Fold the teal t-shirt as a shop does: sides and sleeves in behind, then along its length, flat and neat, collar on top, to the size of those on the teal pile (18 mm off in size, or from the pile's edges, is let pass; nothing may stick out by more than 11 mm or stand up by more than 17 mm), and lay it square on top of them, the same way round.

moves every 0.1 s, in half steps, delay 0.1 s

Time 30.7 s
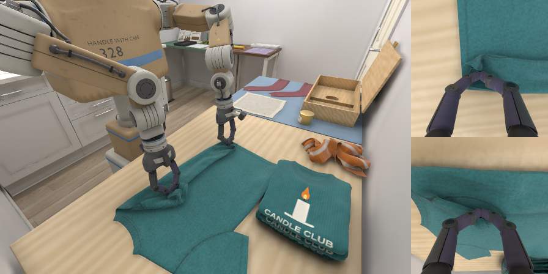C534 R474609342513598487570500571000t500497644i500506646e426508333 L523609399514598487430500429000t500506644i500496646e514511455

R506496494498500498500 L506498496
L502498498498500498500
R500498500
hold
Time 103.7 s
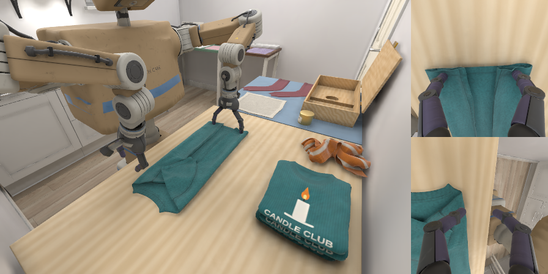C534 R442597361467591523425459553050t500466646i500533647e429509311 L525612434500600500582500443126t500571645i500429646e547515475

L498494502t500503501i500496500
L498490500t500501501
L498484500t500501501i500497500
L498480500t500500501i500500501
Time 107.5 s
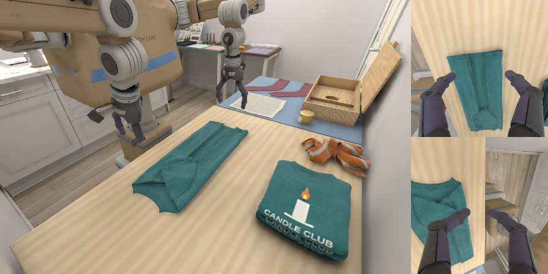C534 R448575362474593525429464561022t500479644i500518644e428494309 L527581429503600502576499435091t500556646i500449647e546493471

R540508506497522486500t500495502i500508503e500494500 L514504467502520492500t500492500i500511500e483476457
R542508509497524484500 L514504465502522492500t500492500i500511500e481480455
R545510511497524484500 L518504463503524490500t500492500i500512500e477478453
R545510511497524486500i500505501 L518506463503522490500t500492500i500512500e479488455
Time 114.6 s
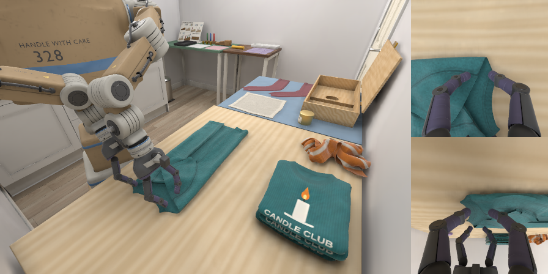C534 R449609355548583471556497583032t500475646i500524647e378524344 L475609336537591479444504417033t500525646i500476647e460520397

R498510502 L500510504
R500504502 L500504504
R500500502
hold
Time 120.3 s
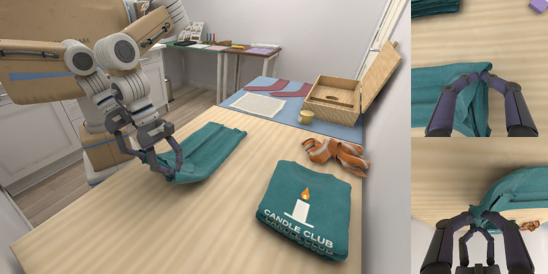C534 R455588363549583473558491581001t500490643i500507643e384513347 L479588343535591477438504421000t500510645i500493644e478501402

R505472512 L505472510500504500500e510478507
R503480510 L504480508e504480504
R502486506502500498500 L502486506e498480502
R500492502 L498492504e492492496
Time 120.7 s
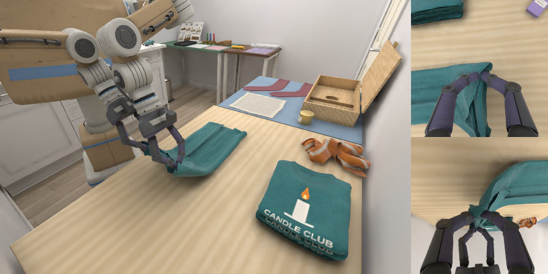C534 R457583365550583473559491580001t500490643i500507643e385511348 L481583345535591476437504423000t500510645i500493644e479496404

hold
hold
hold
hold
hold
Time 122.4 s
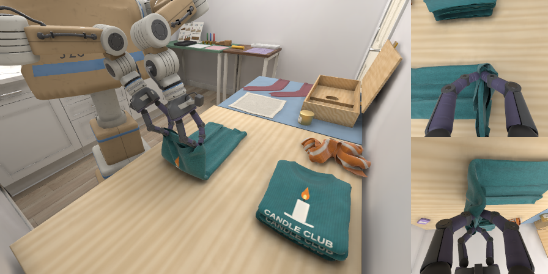C534 R475583389552582479551489585001t500490643i500508643e405511365 L500583371537591479445504417000t500510645i500493644e494496429

B482547535
B485540530
B489530522
B494516512
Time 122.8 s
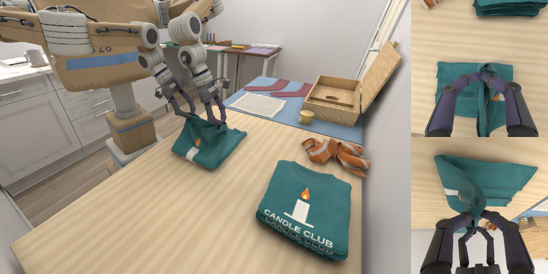C534 R489583412554583483543490589001t500490643i500508643e421511381 L517583397538591482452503412000t500510645i500493644e504496453

hold
hold
hold
hold
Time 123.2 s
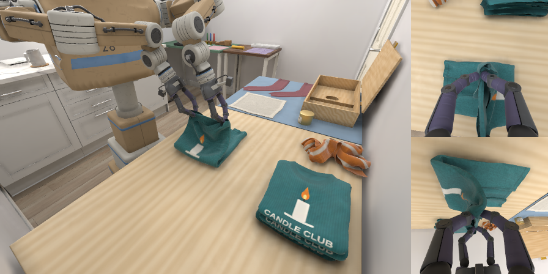C534 R490583412554582484543489590001t500490643i500508643e422511383 L517583398539591483453504412000t500510645i500493644e504496455

hold
hold
hold
hold
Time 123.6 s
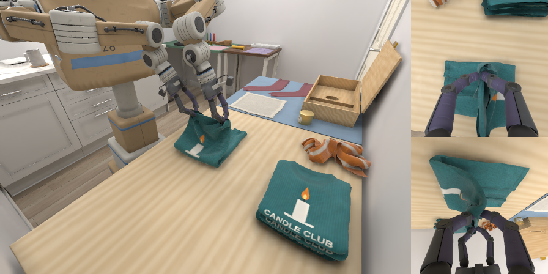C534 R490583413554583484543490590001t500490643i500508643e422511383 L517583398539591483453504412000t500510645i500493644e505496455

hold
hold
hold
B499503500
B497514500
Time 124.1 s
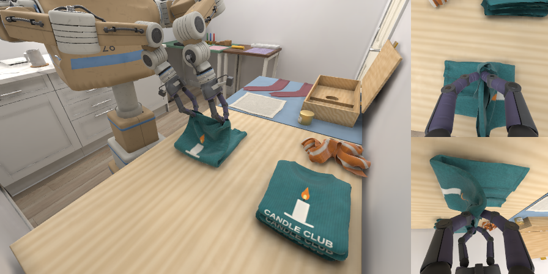C534 R490583413554582484543489590001t500490643i500508643e423511383 L517583398539591483453504412000t500510645i500493644e505496456

B494528500
B492536500
B492535500
B495524500
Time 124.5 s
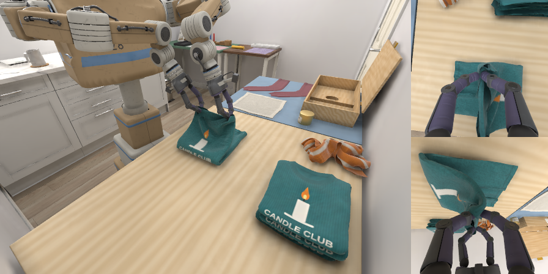C534 R498583425554583484543490590001t500490643i500508643e430511395 L525583410539591483453503412000t500510645i500493644e513496467

hold
hold
hold
hold
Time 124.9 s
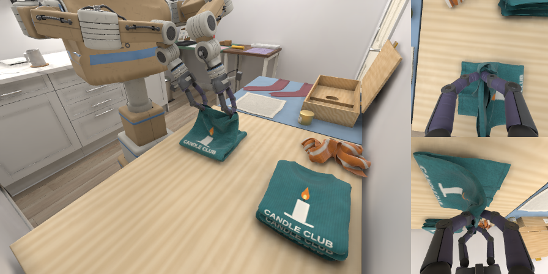C534 R499583425554582484543489590001t500490643i500508643e431511396 L526583411539591483452504412000t500510645i500493644e513496468

hold
hold
hold
hold
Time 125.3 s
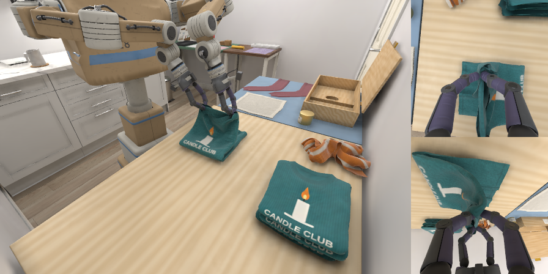C534 R499583427554583484543490590001t500490643i500508643e432511396 L526583412539591483453504412000t500510645i500493644e514496468

hold
hold
R498498504 L498498504
R500500504 L500500504498500500500
R502504506502498498500 L502504506496502502500
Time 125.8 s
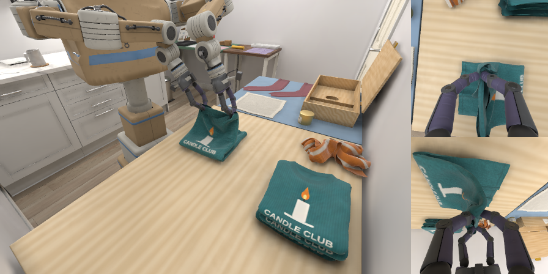C534 R499583427554582484543489590001t500490643i500508643e432511397 L526583412539591483453504412000t500510645i500493644e514496469

R502508508 L503508510496502502500
R503512510504496496500 L505512512494504504500
R505514514506496496500 L507514514494504504500
R507518514506496496500 L507516514494504504500
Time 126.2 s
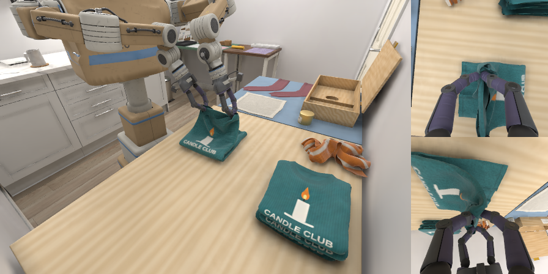C534 R501585428556582487541487590001t500490643i500508643e431514396 L528585413536591479451499413000t500510645i500493644e519497473

R507518514504496496500 L507518516492504504500
R505520512504496496500 L507518516492506504500
R505520512504496496500 L507520514492506506500
R505520512504496496500 L507520512494504506500
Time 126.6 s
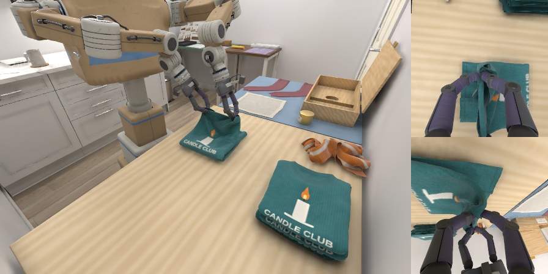C534 R503590431558581491538483591001t500490643i500508643e431518396 L530590416533590473448494415000t500510645i500493644e525500479

R505518512504496496500 L507518512494504504500
R505520512504498496500 L505518512492504504500
R505520512504498498500 L505520512492504504500
R503520512504498498500 L505522514492506504500
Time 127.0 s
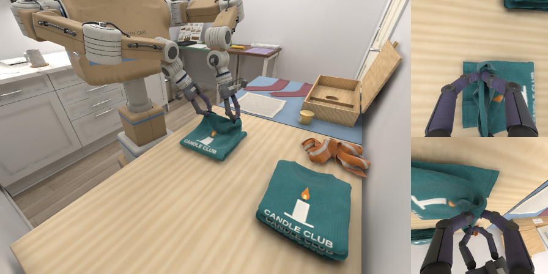C534 R505595434560580494536479591001t500490643i500508643e430521397 L531594419529590467446487417000t500510645i500493644e530503485

R503520510504498498500 L505520512494506504500
R503522510 L503522510494504504500
R503522510502498496500 L503522510494504504500
R503522510502498496500 L503522510494504504500
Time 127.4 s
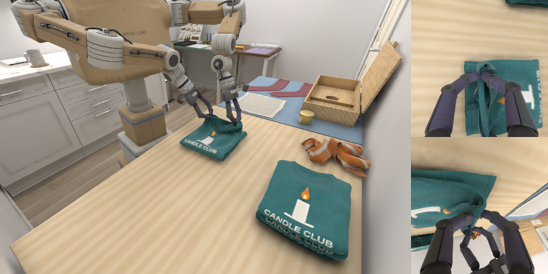C534 R506600436560580497535477591001t500490643i500508643e430525398 L533600421526589462443482420000t500510645i500493644e533507490

R504520508 L504520508494504504500
R502516508504500498500 L504516508494504504500
R500512506 L502512508
R500508502 L500506504498502500500
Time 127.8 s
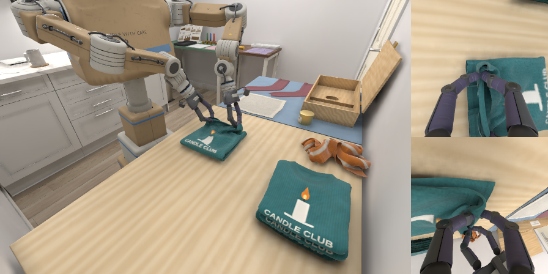C534 R507604438561579499534475591001t500490643i500508643e430528399 L534604423522588458442477422000t500510645i500493644e535510495

R498504502 L498504502498502500500
hold
R498498502
hold
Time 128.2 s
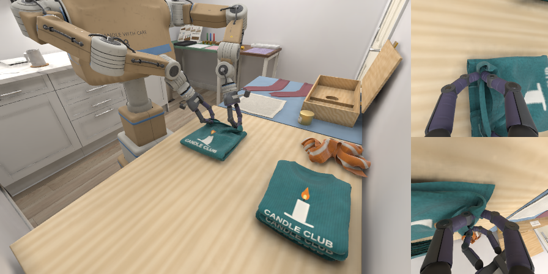C534 R508606438562579499534474590001t500490643i500508643e430528400 L534606423522588457441477423000t500510645i500493644e535511495

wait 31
Rt500521489 Li500513494
Rt500517491i500475486 Lt500492496i500510495
Rt500505498i500491496 Lt500499499i500501500
Rt500493502i500507502 Lt500506501i500492502
Rt500490502i500512503 Lt500507501i500490503
Rt500490502i500514503 Lt500507501i500490502
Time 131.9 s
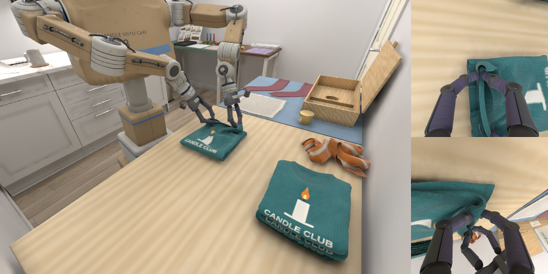C534 R508606438562579499534474590012t500484645i500513645e430528400 L534605423522588457441477423011t500515646i500488646e535511495

Rt500495501i500508502 Lt500503500i500495501
Rt500499501i500502501 Lt500501500
Rt500498500i500502500 Lt500502500i500498500
Li500498500
R498496502502498500500t500498500i500502500 L498496502502500498500t500502500i500498500
R498494504502498498500t500497500i500503500 L500496504504498498500t500504500i500496500
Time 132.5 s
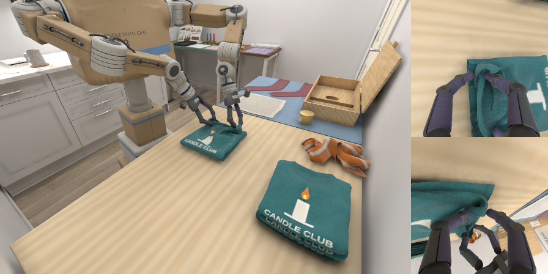C534 R508606439562579499534474590027t500478646i500521646e430528400 L534606423522588457441477423021t500519646i500481647e535511495

R498492504502498498500i500503500 L502496506504498498500t500502500i500498500
R498492506504498498500t500496500i500504500 L502496506504498496500t500505500i500495500
R500492506504496496500t500498500 L502496506504498496500t500502500i500498500
R498494506504496496500t500496500i500504500 L500496506504498496500t500506500i500494500
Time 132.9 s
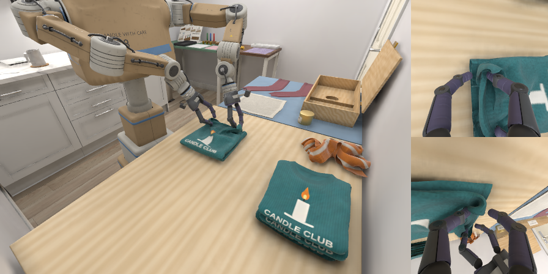C534 R508605440563578502532472590034t500474646i500525646e429528399 L535605424524588460442480421029t500523646i500477647e535510494

R498494506t500498500 L500498508504500496500t500502500i500498500
R498494506504498498500t500496500i500505500 L502498508506500496500t500506500i500494500
R500492506504496498500t500498500i500503500 L502496506506498496500t500502500i500498500
R500492504504496498500t500495500i500505500 L502496506t500506500i500494500
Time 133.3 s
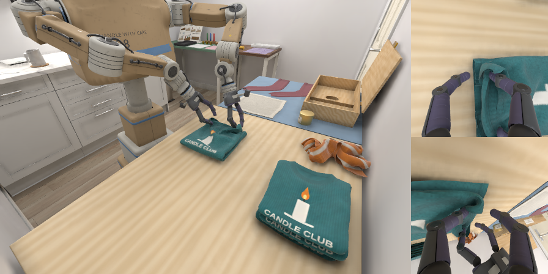C534 R508604441564577506530469590043t500470646i500529647e429528397 L536606426526589463442484420039t500528646i500473647e534510492

R500492506504496496500t500497500i500502500 L500496506504498498500t500502500i500498500
R498494506t500495500i500505500 L502496508506498496500t500506500i500494500
R498494506504498498500t500498500i500503500 L502496506t500502500i500498500
R498494504504498498500t500495500i500505500 L502496506504498496500t500506500i500493500
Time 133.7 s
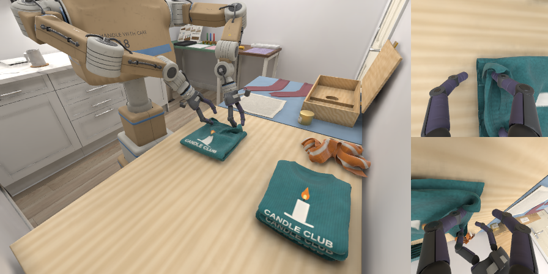C534 R509603442565576509527466590051t500466646i500534647e428528396 L537605427528590467442488419049t500533646i500468647e534509491

R500494506504496496500t500498500i500502500e500494496 L502496506506498496500t500502500i500497500
R500492506t500495500i500505500 L500496506t500506500i500493500
R500492506504498498500 L500496508504500496500
R498494506504496498500 L502496508504498496500
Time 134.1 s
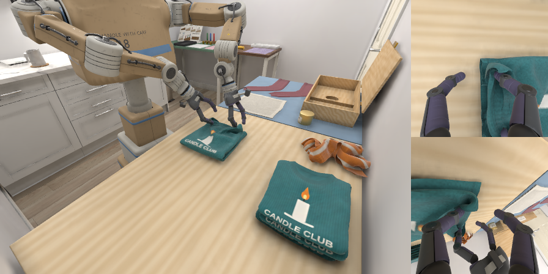C534 R509602443566574512525463590060t500461646i500538647e428527396 L538605428530590470443492418059t500538646i500463647e533509490

R498494506504496498500 L502496506506498496500
R498494504502498498500
hold
L498498502
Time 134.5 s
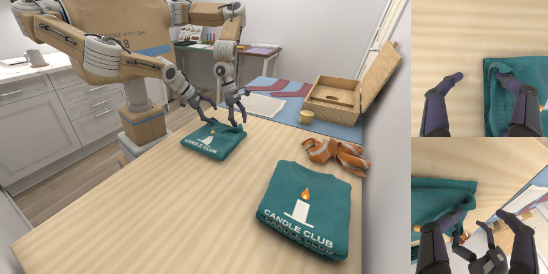C534 R509601444566573515522461589063t500460646i500540647e428528395 L539605429532591473444495418064t500540646i500460647e532508489

hold
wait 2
L498496502
R500496502502500498500 L498496504
R502498506502498498500 L500496508502500498500
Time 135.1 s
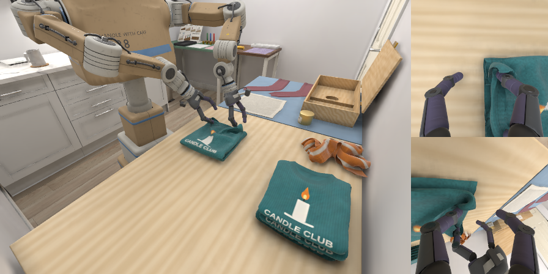C534 R510601445567573516522461589063t500460646i500540647e428528395 L539605430532591473444495418064t500540646i500460647e532508489

R502498508502498498500 L501498510502498498500
R503498510504498498500 L503498510502498498500
R505498512504496496500 L505498512504498498500
R505496514504496496500 L505498514504498496500
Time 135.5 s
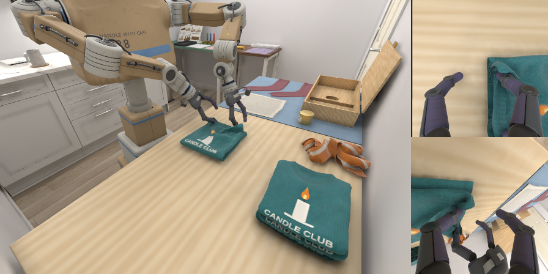C534 R511602447567572519520458589063t500460646i500540647e428529396 L540606432534591475444498417064t500540646i500460647e533508490

R505496514504496496500 L505498516504498496500
R507498516506496496500 L505498518504498496500
R505500514506496496500 L505496516504498498500
R505498514504496496500 L503498514504498498500
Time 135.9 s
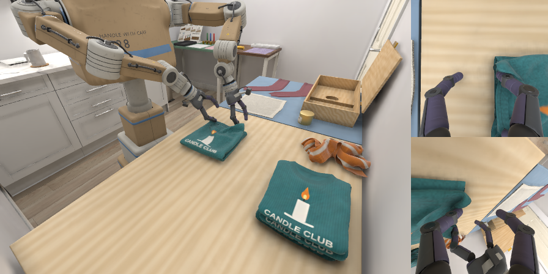C534 R513602450568569523516455588063t500460646i500540647e428530397 L542606435536591478446501416064t500540646i500460647e533508490

R505496512504496496500 L503498514504498496500
R505496510 L503498512
R502498508504498498500 L501496510502498498500
R502498508 L502496508
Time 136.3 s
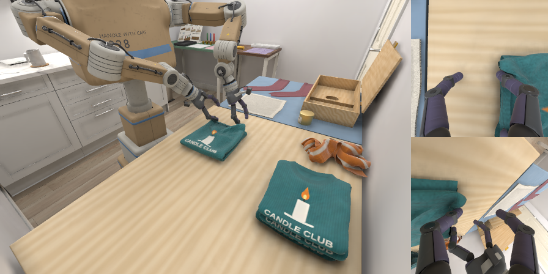C534 R514602452569568527514452587063t500460646i500540647e428531398 L543606438538591480447504415064t500540646i500460647e533508490

hold
L500498502
L498498502
hold
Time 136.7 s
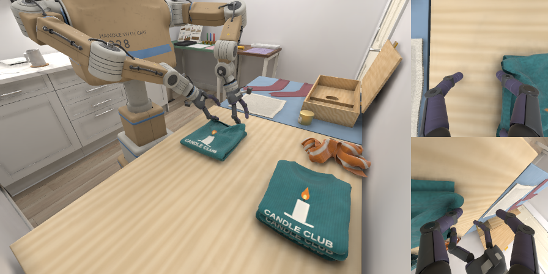C534 R515602453569567527513451586063t500460646i500540647e428532399 L543606439538591481447504415064t500540646i500460647e533508491

hold
Rt500505500i500495500 L498494500t500495500i500505500
R498494502 L498492502500498500500
R496492500t500505500i500495500 L498490502500496500500t500495500i500505500
R496490500t500505500i500495500 L498488502500494502500t500495500i500505500
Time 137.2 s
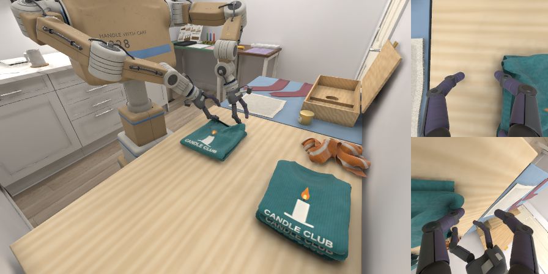C534 R515601453569567527513451586054t500464646i500535647e428531398 L543605439538591481448504415055t500536646i500464647e533508491

R496488498t500505500i500495500 L496486502500492504500t500495500i500505500
R496484496t500505500i500495500 L496482504500488504500t500495500i500506500
R494484494t500505500i500495500 L496480506500486504500t500495500i500506500
R494484494t500505500i500495500 L496480504498484506500t500495500i500506500
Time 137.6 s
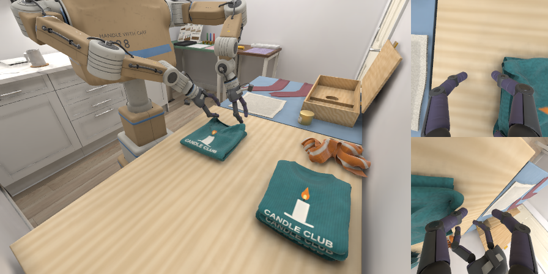C534 R514599452569567527514451586043t500470646i500530647e428530397 L543603439537592484455502411042t500529646i500471647e533506491

R494486492t500505500i500495500 L496482504498480508500t500495500i500506500
R493488488t500505500i500495500 L496482504498478508500t500495500i500506500
R491490483t500505500i500495500 L492484502498476508500t500495500i500506500
R489492477500502500500t500505500i500495500 L488486499498476508500t500495500i500506500
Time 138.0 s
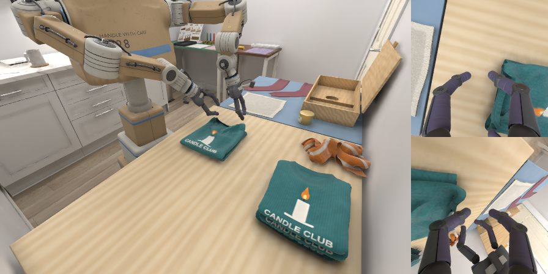C534 R514597449569567527514451586030t500477646i500524647e427529394 L543600440533593487469498405029t500523646i500478647e534505491

R488494471498504502500t500505500i500495500 L486486499497474510500t500495500i500506500
R486494465498504504500t500505500i500495500e495484482 L484486499497472512500t500495500i500506500
R486494463496504504500t500505500i500495500 L482488497497472512500t500495500i500506500
R486494461496506504500t500505500i500495500 L480490495497472510500t500495500i500506499
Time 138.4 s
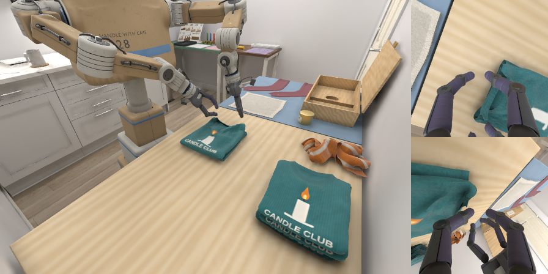C534 R511596443568569524517453587018t500483646i500518647e425526390 L540598440528596491489494401015t500516646i500485647e533504490

R486494459496506506500t500505500i500495500 L478490493497472510500t500495500i500506499
R485496457496506506500t500505500i500495500 L476490493497470510500t500495500i500506500
R485496457496506506500t500505500i500495500 L476490493497470510500t500495500i500505500
R486494459496506504500t500505500i500495500 L476492493497472512500t500495500i500505500e493498486
